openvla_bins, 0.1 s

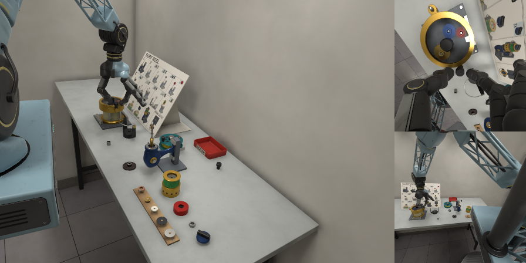R -346 -132 1183, -10 87 47, 99 4 15, 25, tips 0 -25 176, 30 111 168, 0 23 178, -30 115 165. Camera 603, 11 -88 -47

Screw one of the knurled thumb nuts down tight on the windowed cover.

128 128 128 130 93 111 42 128 128 128 128 130 126 128 128 128 128 129 127
